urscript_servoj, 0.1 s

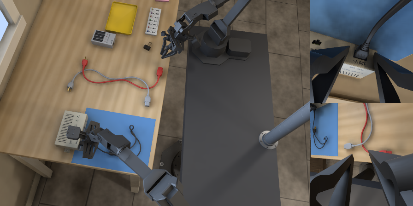R joints 36 -28 132 4 41 -153, 312 -276 187, 42 36 -83, 19 -93 -31, 26. L joints 38 52 52 -24 49 49, 616 112 30, 55 -5 -83, 3 100 -4, 40. Camera 350 447 1257, -2 -42 -91, -99 -9 6
servoj([0.6254, -0.4807, 2.3119, 0.0718, 0.7206, -2.6780]) # right
rq_move(156) # right
servoj([0.6653, 0.9125, 0.9152, -0.4123, 0.8530, 0.8509]) # left
rq_move(100) # left

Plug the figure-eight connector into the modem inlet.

rq_move(157) # right
servoj([0.6653, 0.9125, 0.9184, -0.4123, 0.8549, 0.8509]) # left
